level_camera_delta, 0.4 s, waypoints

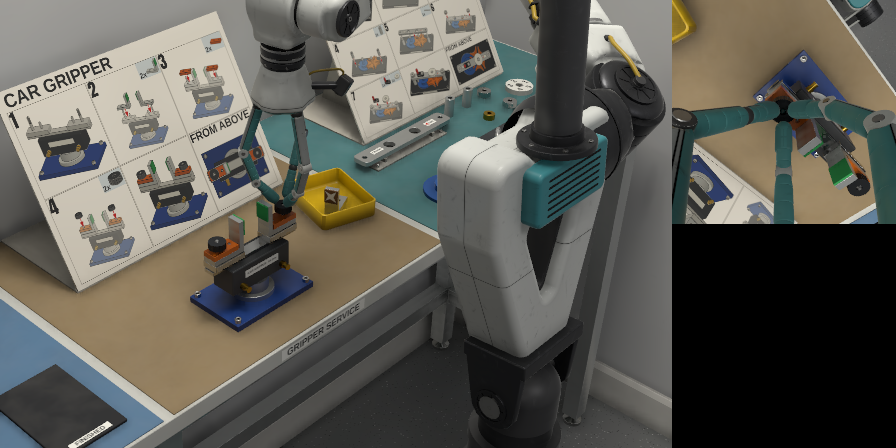R -55 835 1341, 0 100 -1, -42 -1 -91, 9, tips 0 -11 200, 10 5 200, -10 5 199. Camera 976, 1 55 84, 100 -2 0

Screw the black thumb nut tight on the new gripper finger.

R499500500500372501501t500500500i500500500m500500500
